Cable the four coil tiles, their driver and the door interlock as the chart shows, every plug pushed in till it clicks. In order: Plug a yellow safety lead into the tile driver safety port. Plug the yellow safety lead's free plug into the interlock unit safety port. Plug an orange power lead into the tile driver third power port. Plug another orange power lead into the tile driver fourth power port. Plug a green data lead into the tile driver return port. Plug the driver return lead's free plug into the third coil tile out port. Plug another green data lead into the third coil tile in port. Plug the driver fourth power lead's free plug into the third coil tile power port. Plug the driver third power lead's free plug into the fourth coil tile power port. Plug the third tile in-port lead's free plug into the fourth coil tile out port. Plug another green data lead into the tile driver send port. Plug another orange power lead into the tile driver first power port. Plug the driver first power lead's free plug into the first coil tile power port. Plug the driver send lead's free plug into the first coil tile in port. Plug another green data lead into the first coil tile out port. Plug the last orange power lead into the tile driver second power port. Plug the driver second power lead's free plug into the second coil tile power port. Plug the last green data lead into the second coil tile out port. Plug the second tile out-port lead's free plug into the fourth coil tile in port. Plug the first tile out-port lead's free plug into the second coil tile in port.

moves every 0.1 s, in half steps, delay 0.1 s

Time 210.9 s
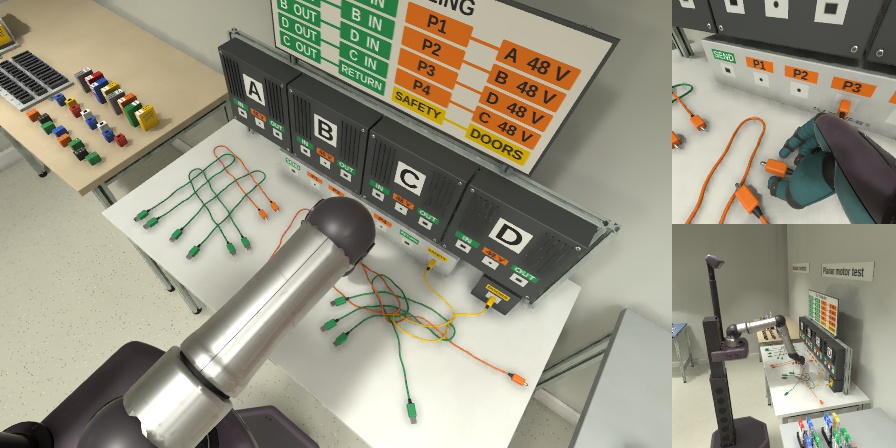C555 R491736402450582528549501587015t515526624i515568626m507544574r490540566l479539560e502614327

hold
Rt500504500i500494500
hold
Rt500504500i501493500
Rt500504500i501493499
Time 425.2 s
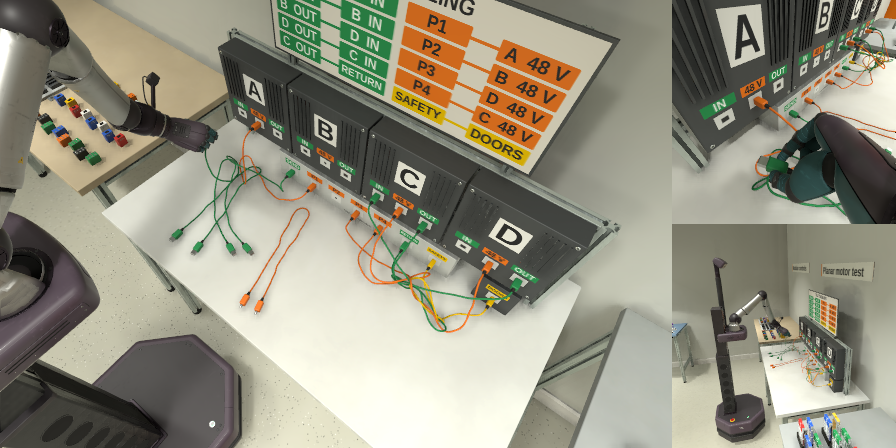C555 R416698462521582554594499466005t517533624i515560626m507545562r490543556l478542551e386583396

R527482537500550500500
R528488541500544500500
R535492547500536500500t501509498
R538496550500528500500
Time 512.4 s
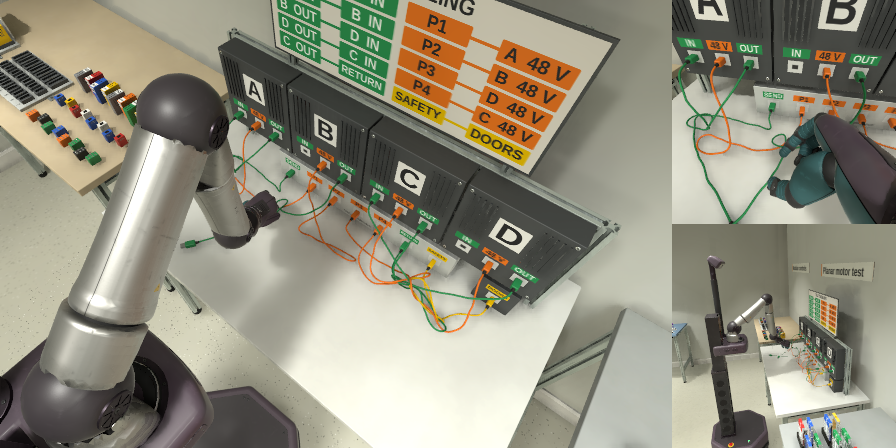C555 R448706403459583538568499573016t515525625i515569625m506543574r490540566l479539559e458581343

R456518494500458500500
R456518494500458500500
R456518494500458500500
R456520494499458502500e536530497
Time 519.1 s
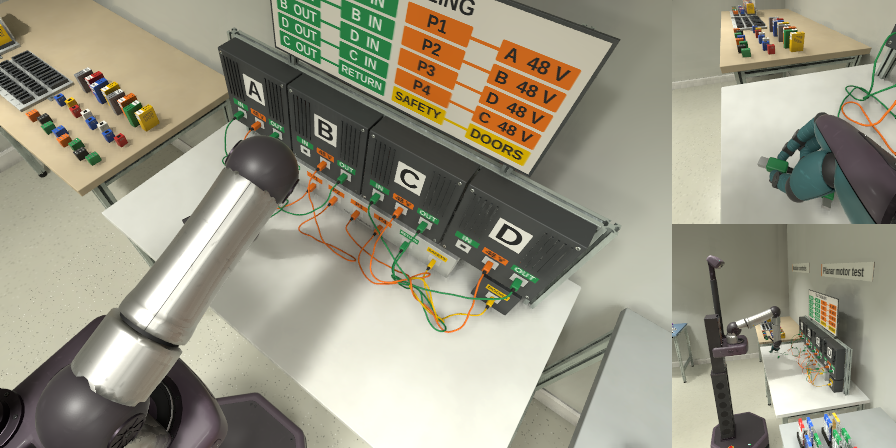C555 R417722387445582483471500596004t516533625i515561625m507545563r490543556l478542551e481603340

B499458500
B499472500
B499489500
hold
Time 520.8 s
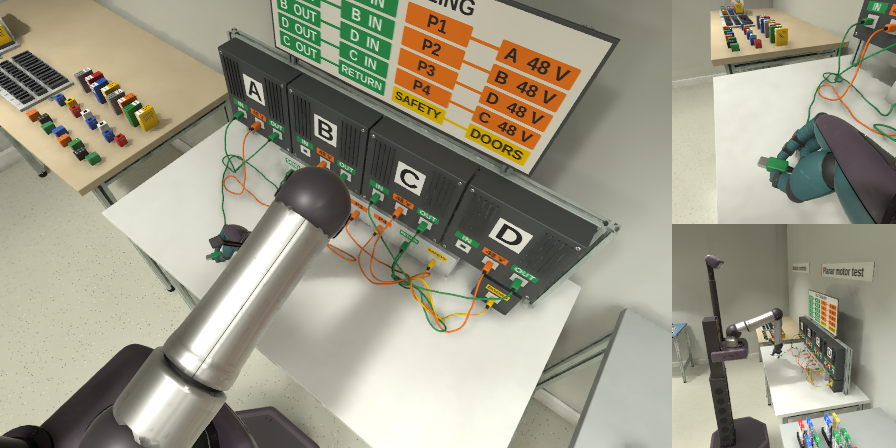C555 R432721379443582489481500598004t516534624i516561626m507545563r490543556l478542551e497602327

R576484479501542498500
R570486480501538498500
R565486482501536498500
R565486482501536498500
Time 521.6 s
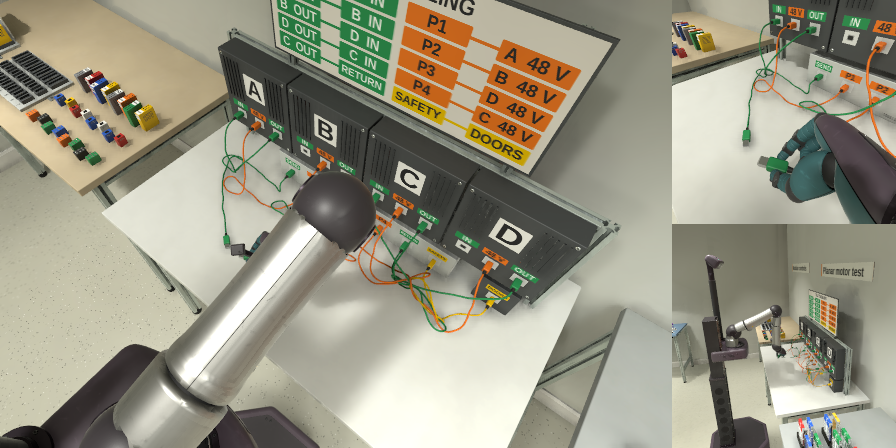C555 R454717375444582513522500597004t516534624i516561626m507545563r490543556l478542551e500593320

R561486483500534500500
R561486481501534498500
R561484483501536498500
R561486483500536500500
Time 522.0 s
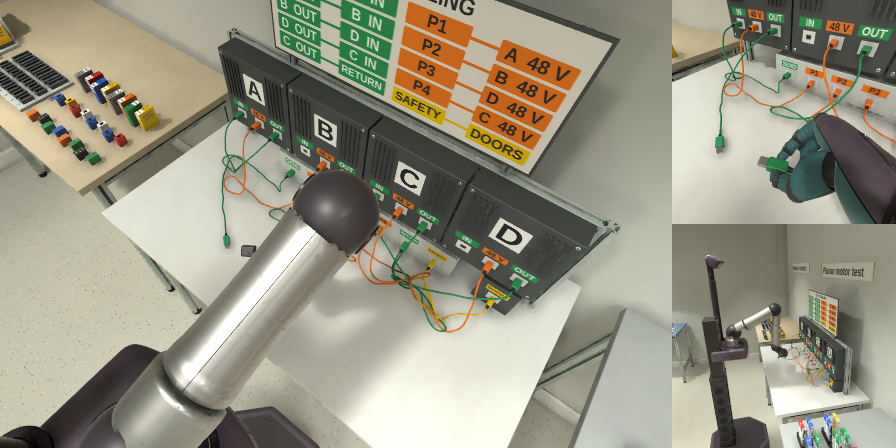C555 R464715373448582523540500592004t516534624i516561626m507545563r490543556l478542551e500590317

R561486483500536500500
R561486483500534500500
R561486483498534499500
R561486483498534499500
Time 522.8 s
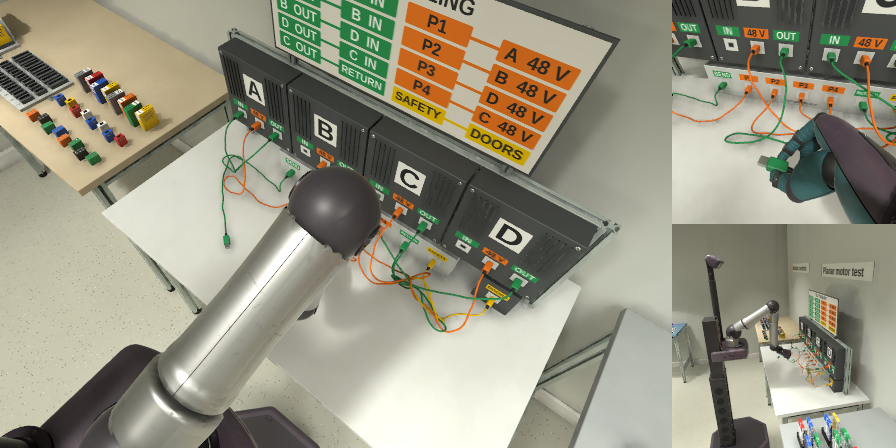C555 R484710369460582541571500570004t516534624i515561626m507545563r490543556l478542551e500584314

R560486485500536500500
R560486485500536500500
R560484485498534499500
R558484485498534499500
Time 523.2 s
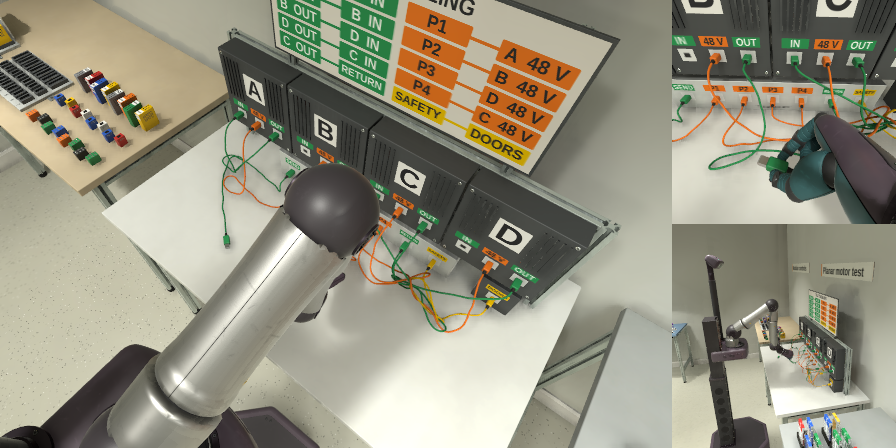C555 R494708368469582547584500555004t517534624i515561626m507545563r490543556l478542551e499581313

R558486485500534500500
R558486485500534500500
R560486485501534498500
R560484485501534498500
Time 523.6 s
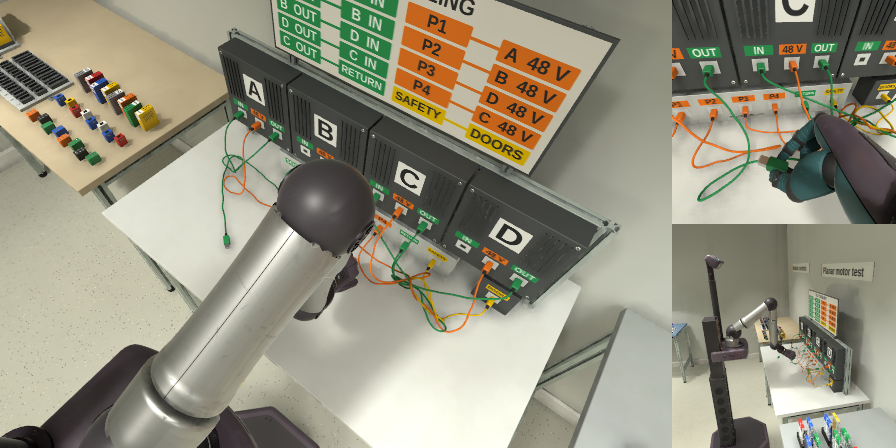C555 R503706366478583552592500539004t517534624i515561626m507545563r490543556l478542551e497579312

R558486485498536499500
R558486485498536499500
R558486487500536500500
R558486487500534500500
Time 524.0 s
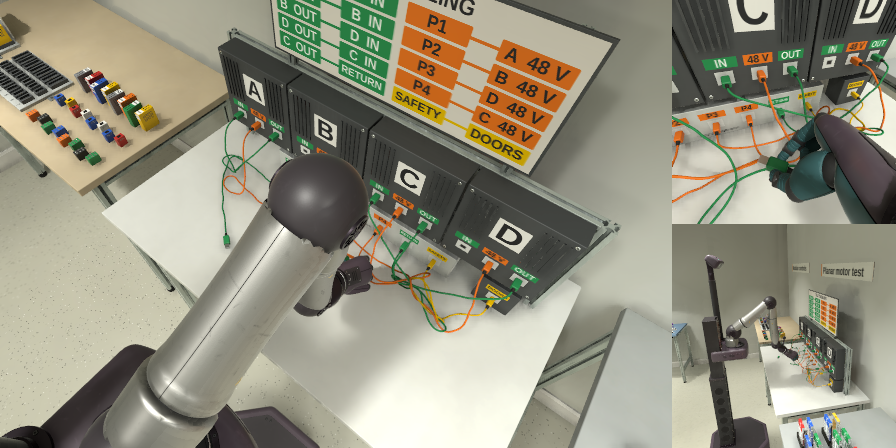C555 R513704364489583555598500520004t517534624i515561626m507545563r490543556l478542551e495577312

R558486487500534500500e476490510
R560486485500534500500e476490512
R559486487498534499500e475490514
R559484487498536499500
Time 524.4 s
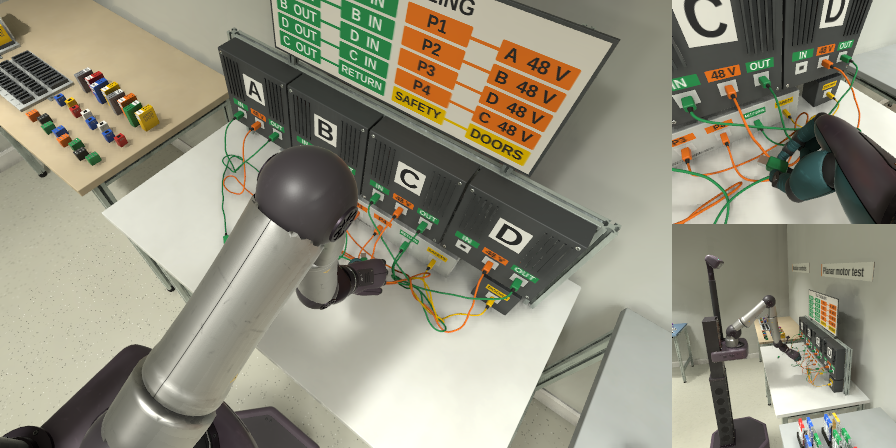C555 R523702362499583556600501502004t517534624i515561626m507545563r490543556l478542551e492575313

R559484487500536500500
R558486487500536500500
R558486487500534500500
R558486487498534499500
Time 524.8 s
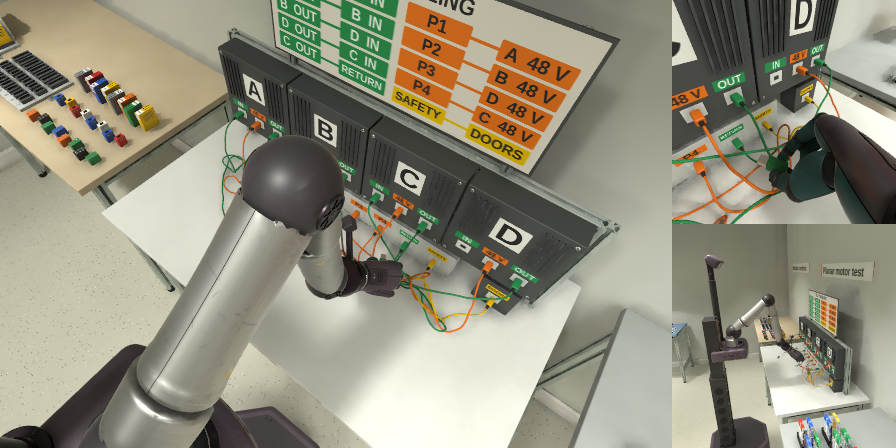C555 R533700361509583555598501482004t517534624i515561626m507545563r490543556l478542551e489574315

R559486487498534499500
R559486487498534499500
R559486487500536500500t499511497i502488496
R559486487500536500500
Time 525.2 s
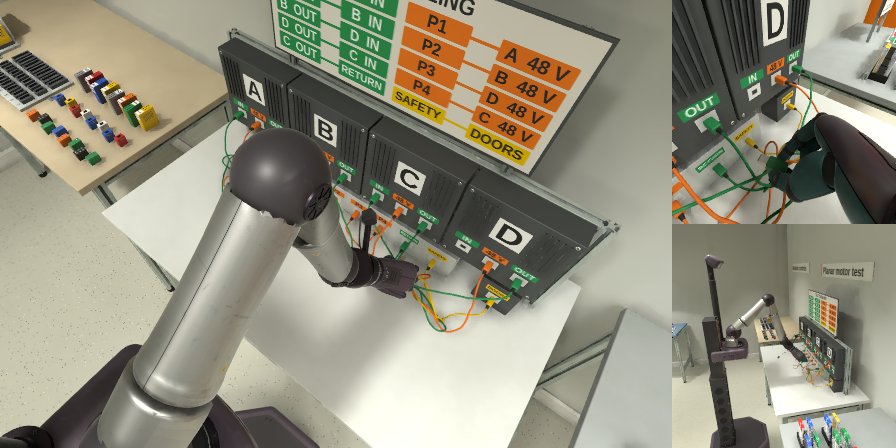C555 R543698359519584552594500465004t517534624i515561626m507545563r490543556l478542551e486574317

R559486487500536500500
R561486490500534500500
R564486493500536500500
R563488497498534499500
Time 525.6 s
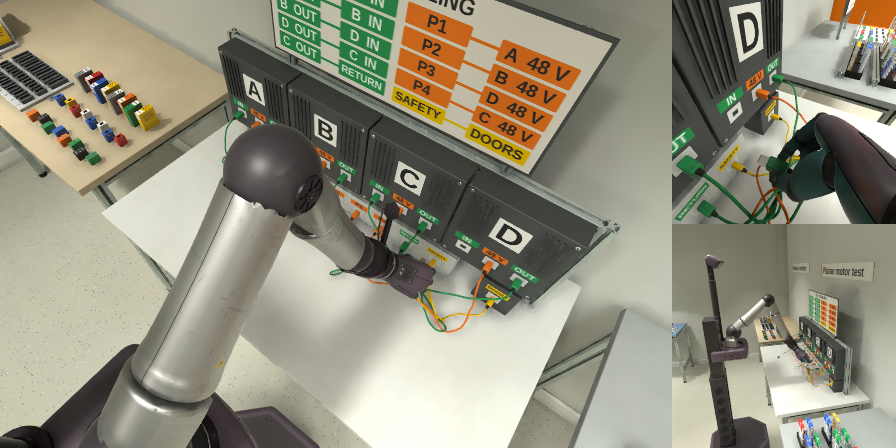C555 R553696357529583547585500447004t517534625i515561625m507545563r490543556l478542551e485576320

R562492500498530499500
R556496507500524500500
R552498514500520500500
R546500523500514500500
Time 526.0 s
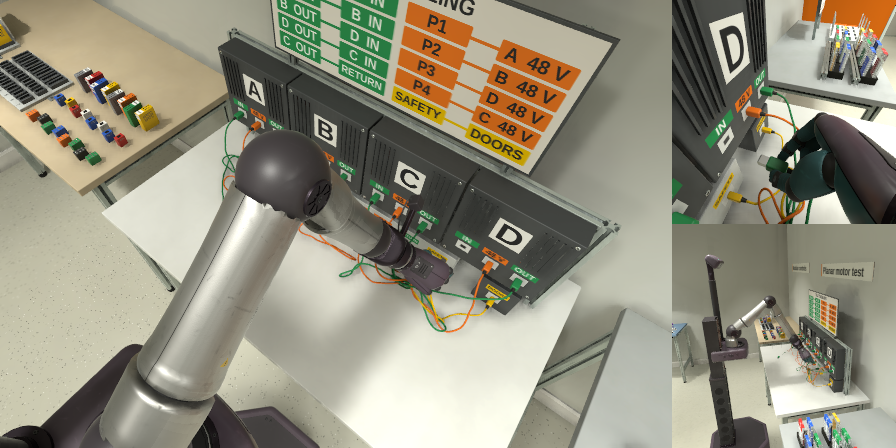C555 R563695358536584541575500434004t516534625i515561625m507545563r490543556l478542551e488580320

R542502528500510500500
R534504528
R527502524
R517502515
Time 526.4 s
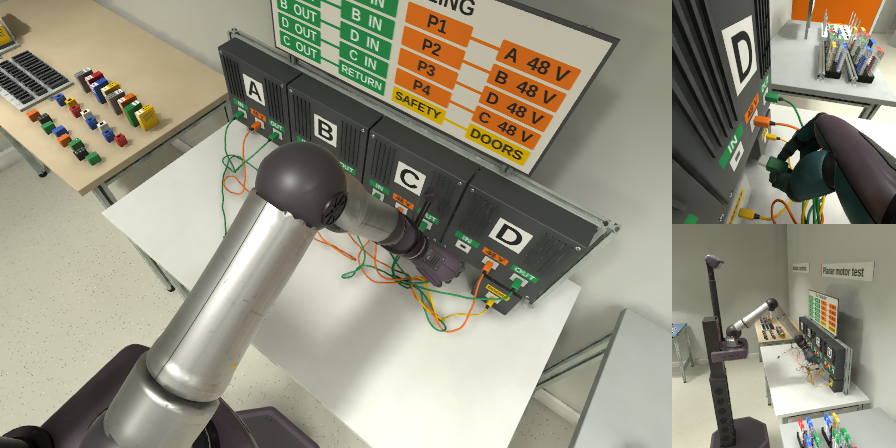C555 R569696362538584539572500430004t516534625i515561625m507545563r490543556l478542551e492584321

hold
hold
hold
hold
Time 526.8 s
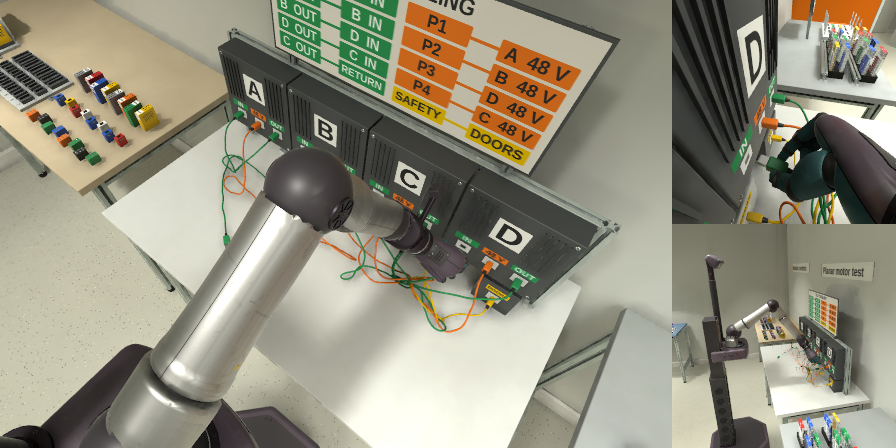C555 R571696364538584539572500430004t516534625i515561625m507545563r490543556l478542551e493585321

hold
hold
R499498498
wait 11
R504500501498492499500
R509500505498484501500
R514500508496478501500
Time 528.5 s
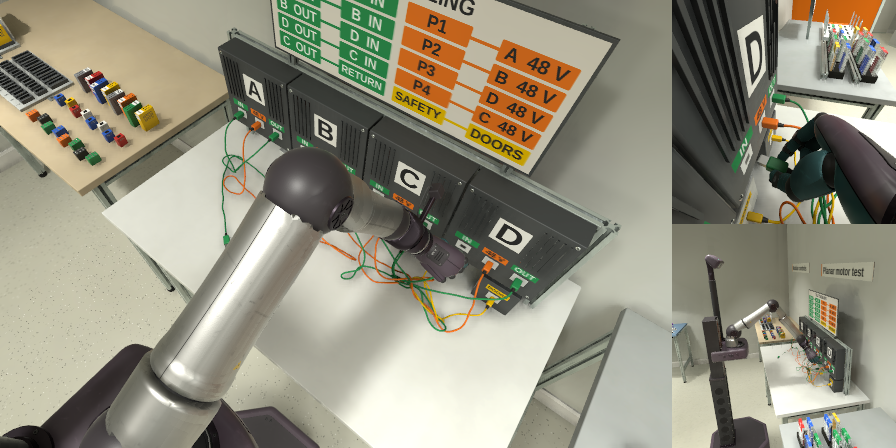C555 R571696364538584539573500431004t516534625i515561625m507545563r490543556l478542551e493585321

R516500509498476501500
R514500510498482501500
R511500507
R508498508
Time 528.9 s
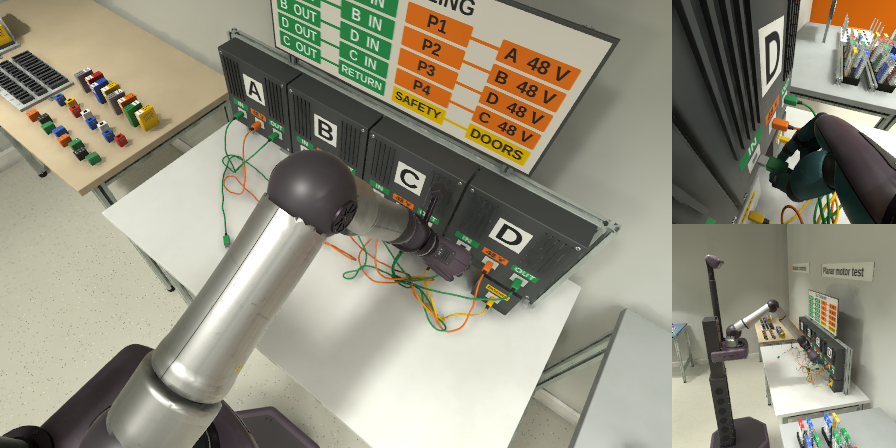C555 R573696366532585542580499440004t516534625i515561625m507545563r490543556l478542551e494585320

R508498508
R506498508
hold
hold
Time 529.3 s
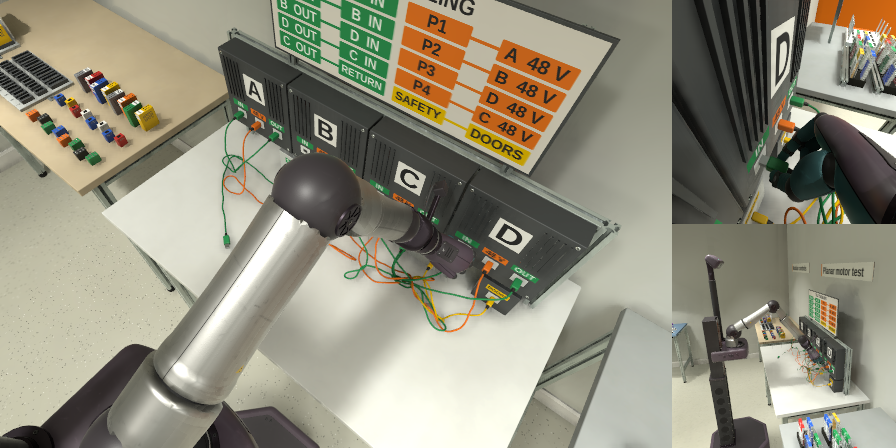C555 R574696368532585542581499441004t516534625i515561625m507545563r490543556l478542551e495586320

Rt501514495i502486495
Rt502517494i503483494
Rt502519493i503481493
Rt502521492i504479491
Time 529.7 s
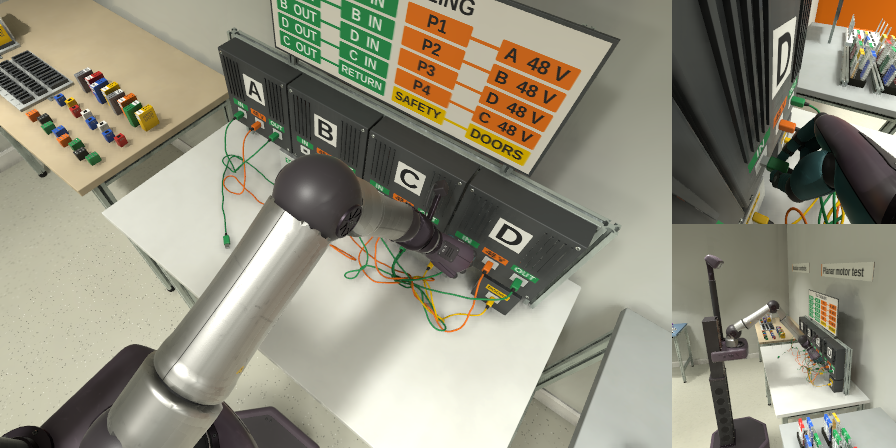C555 R574696368532585542581499441004t516534624i515560625m507545563r490543556l478542551e495586320

Rt502523491i504477490
Rt503524490i505475489
R500498500
hold
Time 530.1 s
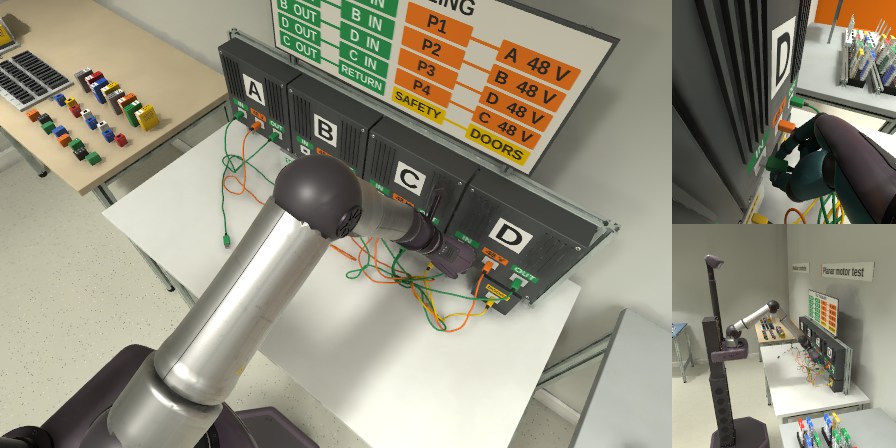C555 R575696367532585542581499441003t516535624i517560625m507545563r490543556l478542551e495586320

Rt502521492i504479491
Rt503523491i505477490
Rt502516495i503484494m500501500
Rt501512496i502487496
R500496500t501513496
R499496502i502486495
R501496504
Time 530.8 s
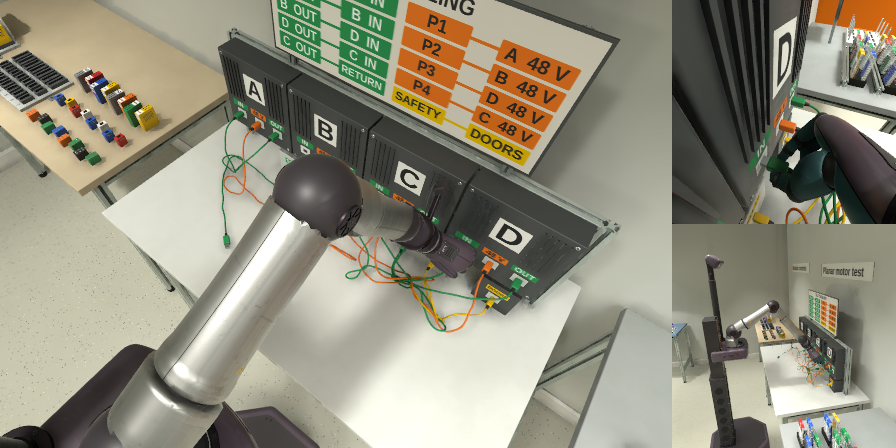C555 R574696368532585542581499441004t516534624i515561625m507545562r490543556l478542551e495586320

R504496507t502516495i503483494
R505498514t503520493i504480492
R505498518t503523491i504477490
R505498518t504525490i505474489
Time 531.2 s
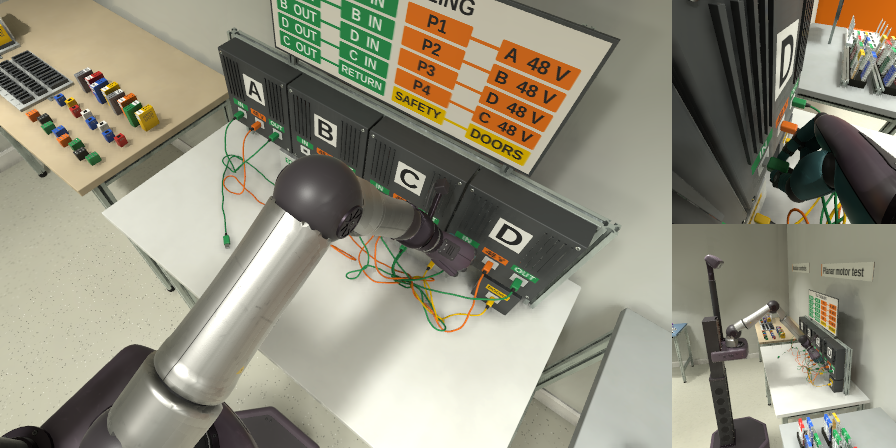C555 R575696369532585542580499441004t516534624i517561625m507545562r490543556l478542551e496587320

R507498521t504527488i504471486
R504498522t506528487i504470485
R505500518
Ri506470486
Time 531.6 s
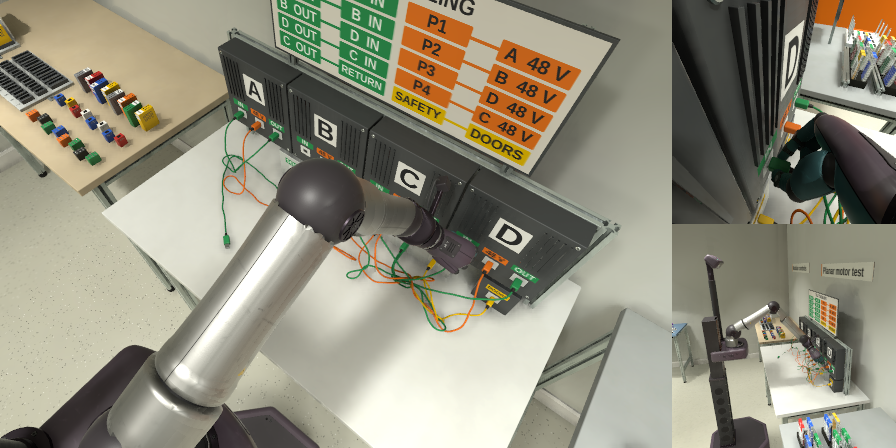C555 R576696370532585541580499440003t515536624i515561625m507545563r490543556l478542551e496588320

hold
hold
R499498504t504517494i504481493
R497498497t501503499i501497499
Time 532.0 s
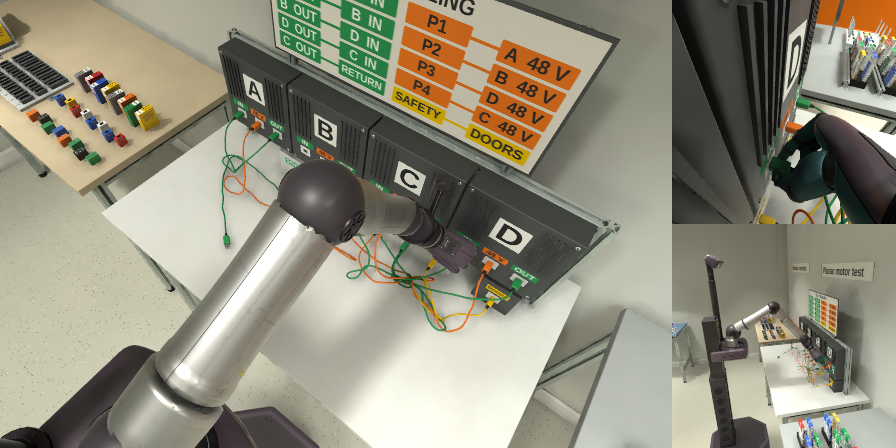C555 R576696370532585541580499440003t515536624i515561625m507545563r490543556l478542551e496588320

R497500495t500498500i500502500
R497498495t500496500i499503500
R494490490t500491500i499506499m500500502r500499501l500499501
R486480482t500491500i499506499m500498506r500499502
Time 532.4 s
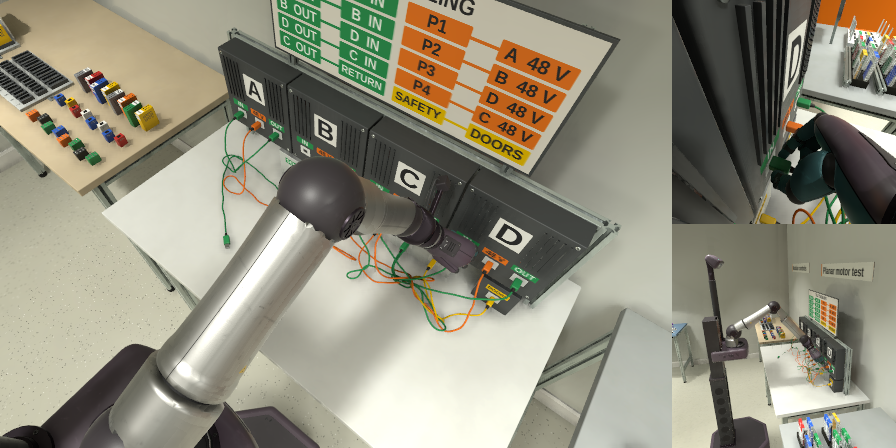C555 R575696370532585542581499441009t515532624i515566626m507545563r490543556l478541551e496587320

R472466467i499504500m500499506r500498506l501498505
R457458451i500500501m499500506r500499504l501499504
R439458434t500499501m499500502r500497504
R428460422m500500502r500499505l500500502e446430477
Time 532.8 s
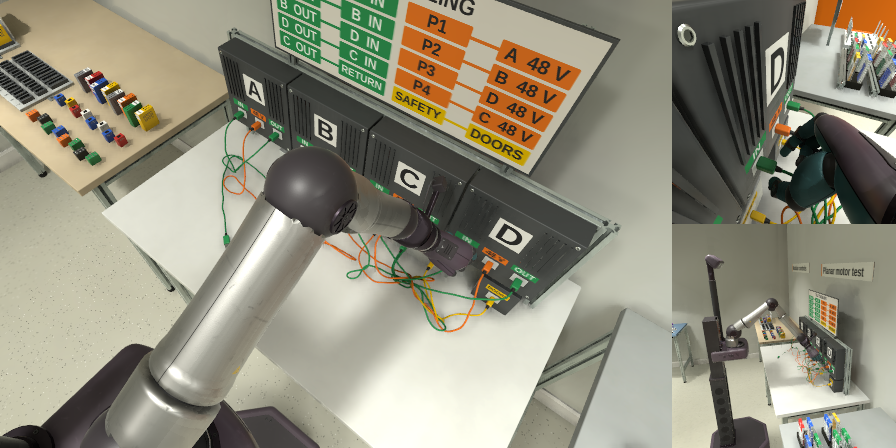C555 R570690364532585542581499441017t514525624i515570626m506544570r490541561l479540555e492579317

R431468427i500499499m500500502
R442474439t501500500l500500502
R463484461m500500502r500500502l500500502
R482492476m500500502r500500501
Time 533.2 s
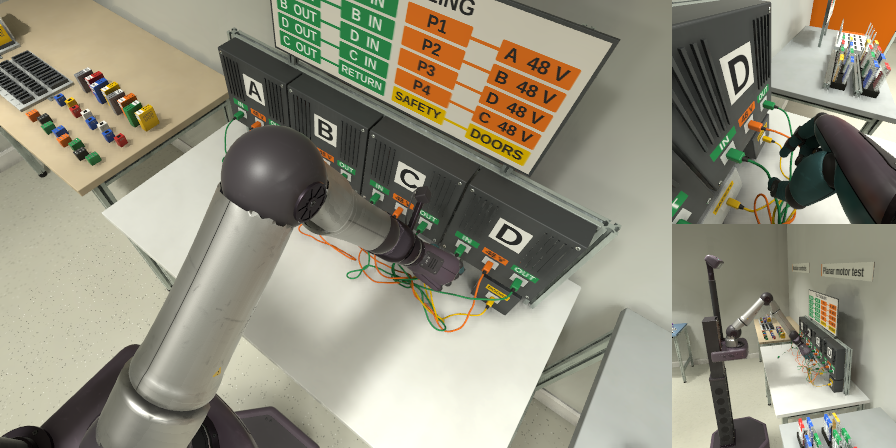C555 R560686354532585542581499441017t515525624i515569625m506544572r490540565l478540558e485570314

Rm500500502l500500502
Rl501500501
Rm500500501
R499498498
B500501500
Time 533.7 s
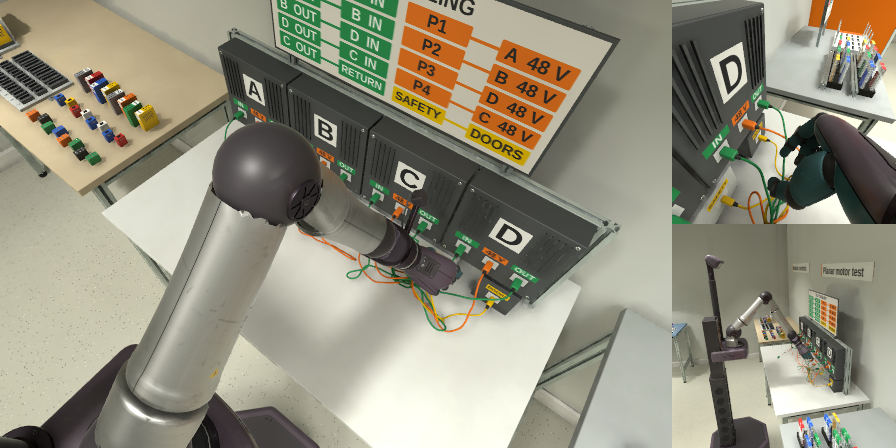C555 R560686353532585542581499441017t515525624i515569625m506544574r490540566l479540559e484570313

Rm500500501 B500507500
B501519500
B501532500
B501544500
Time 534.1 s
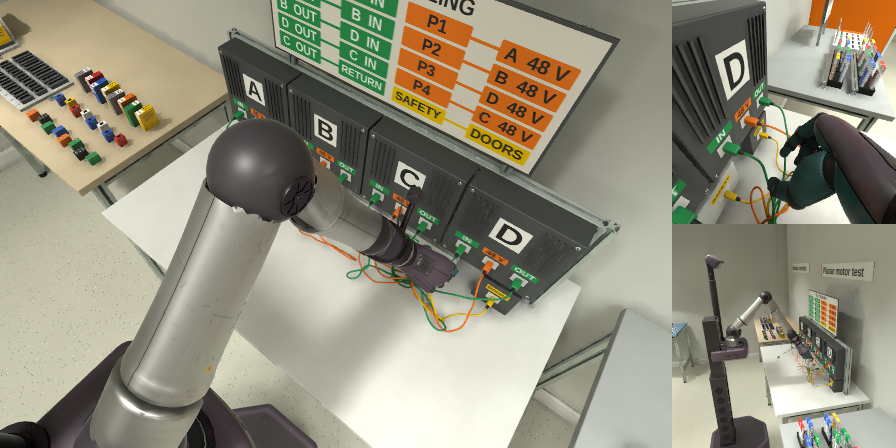C555 R555686357531585542581499441016t515525624i515569625m506544574r490540566l479540559e478569318

B501554500
B502561499
B502563499
B502563500
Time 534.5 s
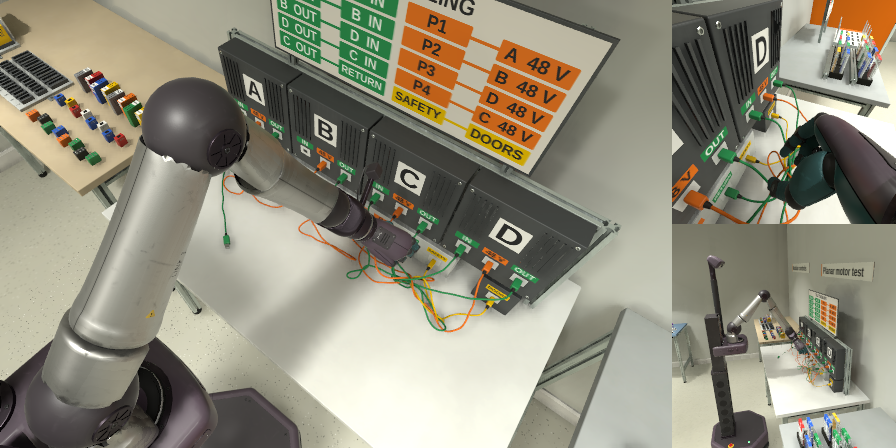C555 R535685372532585542581499441017t515525624i515569625m506544574r490540566l479540559e459569333

B502561500
B501556500
B501547500
B501536500
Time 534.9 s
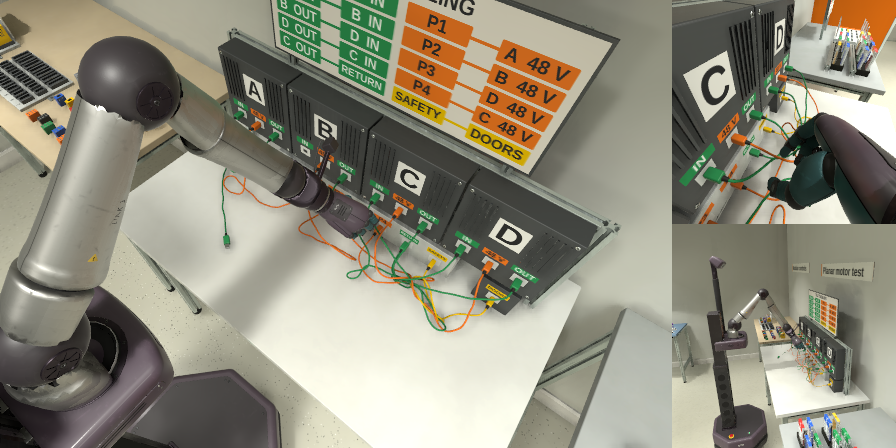C555 R515685388532585542581499441017t515525624i515569625m506544574r490540566l479540559e440569347

B501523500
B500510500
hold
hold
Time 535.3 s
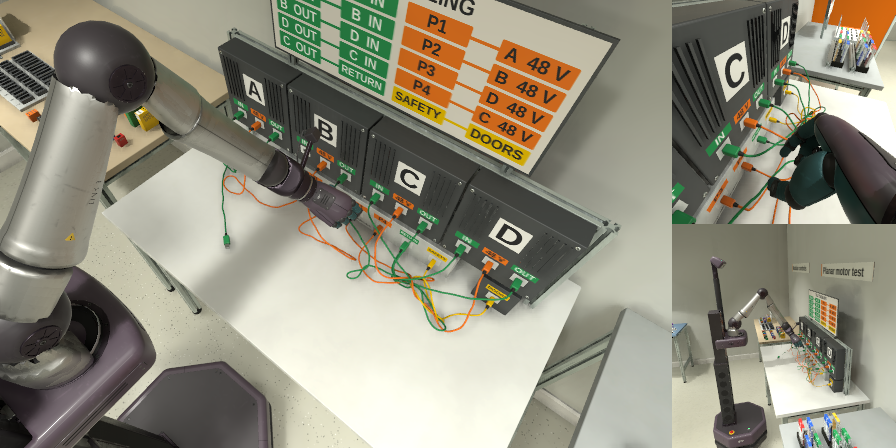C555 R511685391532585542581499441017t515525624i515569625m506544574r490540566l479540559e435570351

hold
hold
hold
hold
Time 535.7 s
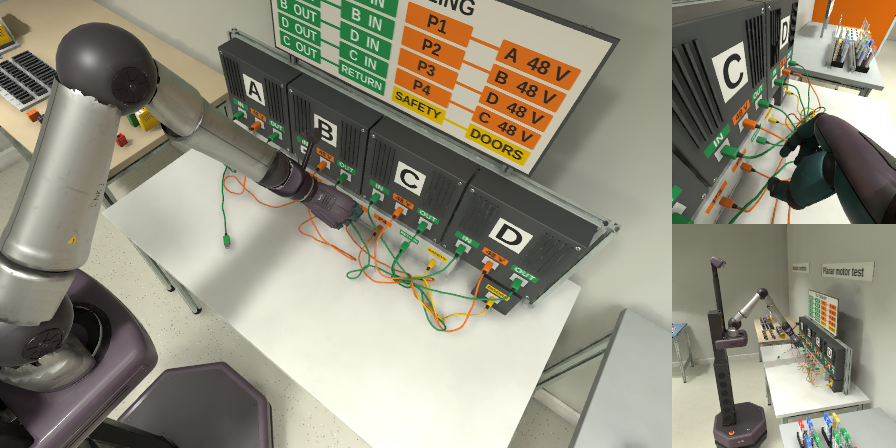C555 R511685391532585542581499441017t515525624i515569625m506544574r490540566l479540559e435569351

hold
R499500498
R496500499500502500500
R485504502500510500500
R472510505500518500500
R454516510500532500500
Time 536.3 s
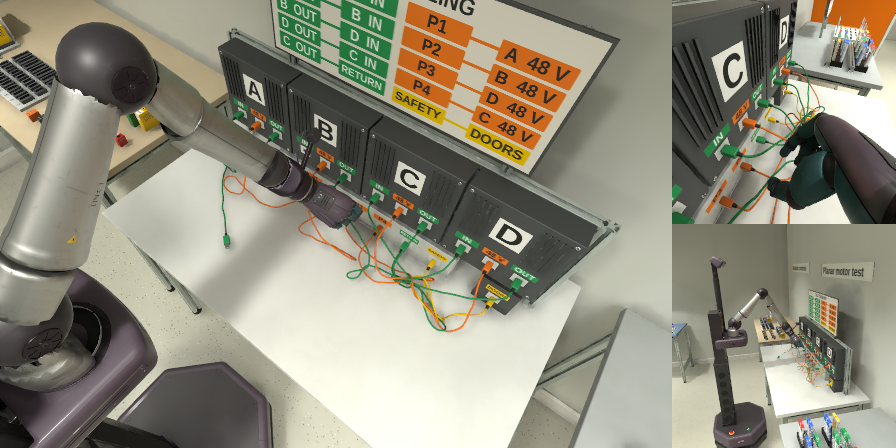C555 R510686391533585541579499439017t515525624i515569625m506544574r490540566l479540559e435570352

R441522513502542499500
R438524514502544499500
R441522513500540500500
R445520510500538500500
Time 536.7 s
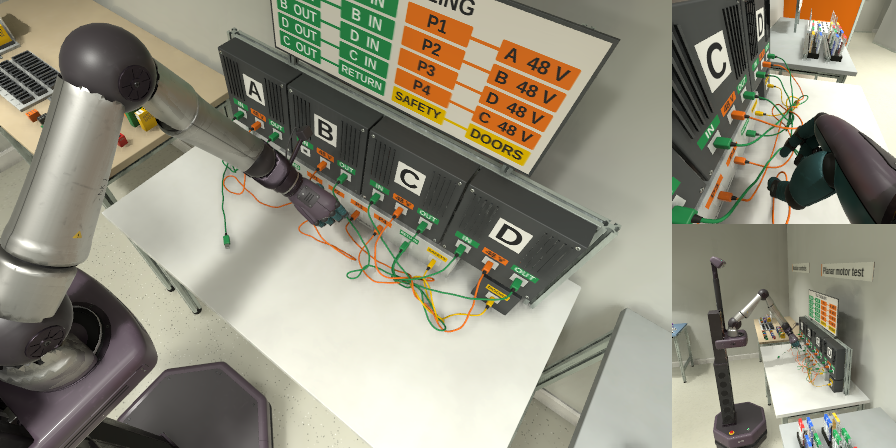C555 R502689393541584534565499424017t515525624i515569625m506544574r490540566l479540559e432574357

R447518510500536500500
R449520511500536500500
R449520511500534500500
R450520509500534500500
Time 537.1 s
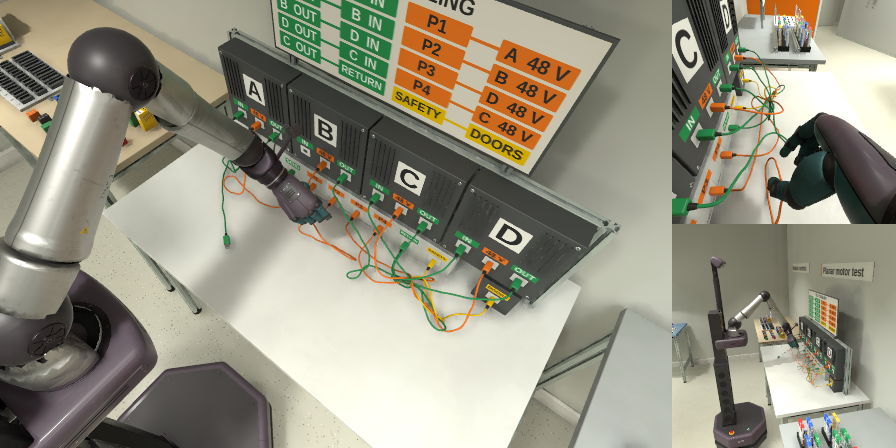C555 R494692395547584525548499412017t515525624i515569625m506544574r490540566l479540559e431578362

R452518510500534500500
R452518510500536500500
R451518512500536500500
R451520512501536498500
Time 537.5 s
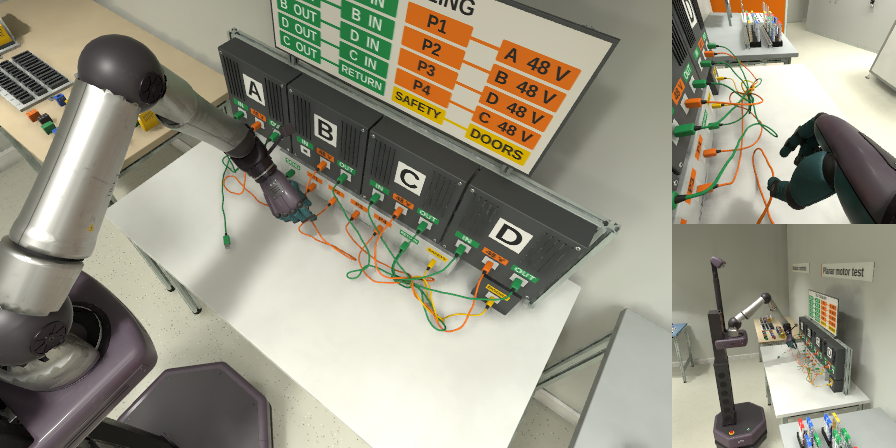C555 R486695396551584516531499405017t515525624i515569625m506544574r490540566l479540559e430583366

R451518512501534498500
R454518510501534498500
R454518510500534500500
R454518510502534501500
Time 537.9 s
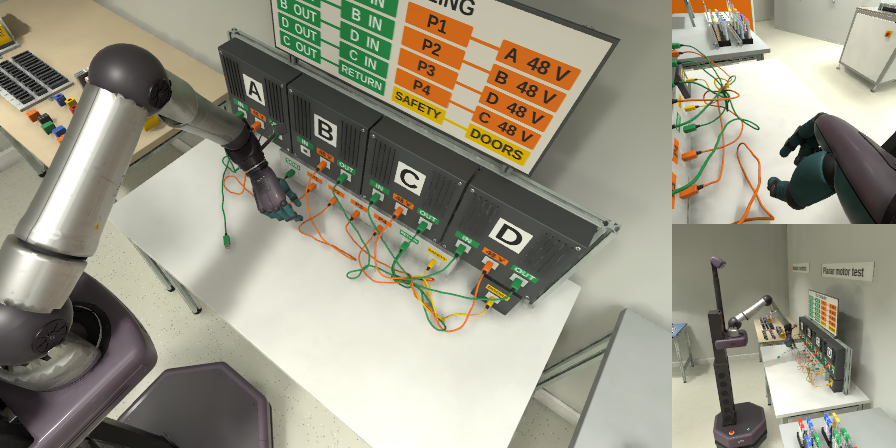C555 R479698398554584506512499401017t515525624i515569625m506544574r490540566l479540559e429589371

R453520512502534501500
R453518512500534500500
R454518510500536500500
R454518510500536500500
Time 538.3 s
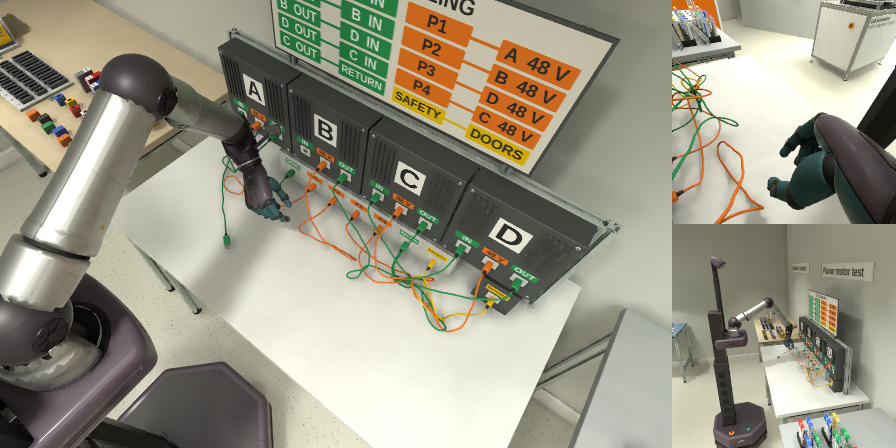C555 R471701400555584496493499400017t515525624i515569625m506544574r490540566l479540559e429595374

R454518510501536498500
R454518510501534498500
R454518510500534500500e511546511
R454518510500534500500e514546510
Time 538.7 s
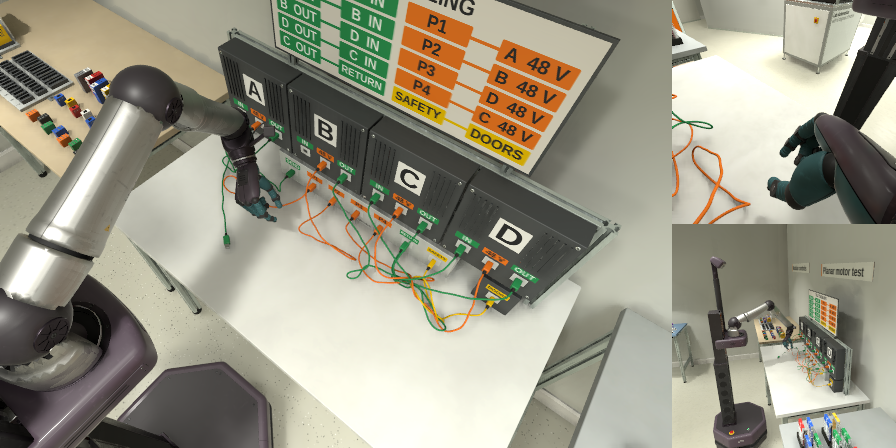C555 R464704401554583485474500403017t515525624i515569625m506544574r490540566l479540559e429602377

R454520510500534500500e521550508
R456518511500534500500e521550506
R456518511500534500500e519550505
R456518509500536500500e520550503
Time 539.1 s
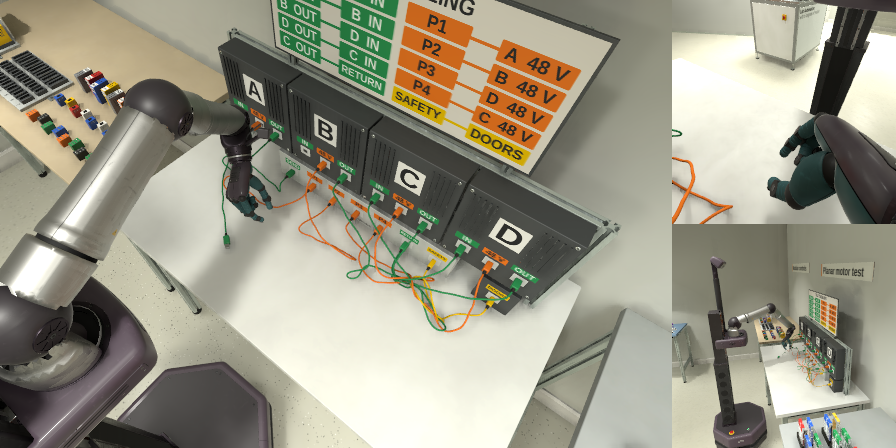C555 R456708403550583475456499410017t515525624i515569625m506544574r490540566l479540559e432609377

R454518508501536498500e520550503
R456518509501536498500e516546500
R456518509500534500500e516548500
R456518511500534500500e519550497
